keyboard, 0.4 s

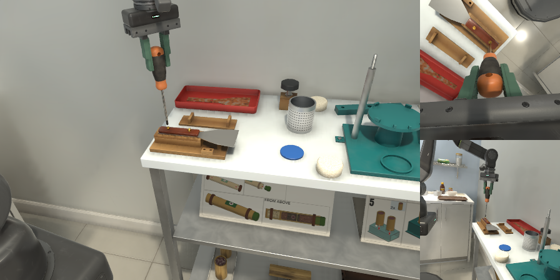R -132 266 691, 0 100 0, -84 0 -54, 31. Base. Camera 492, -3 58 82, 100 5 0

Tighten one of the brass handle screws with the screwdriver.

> a2 s2 q50 x9
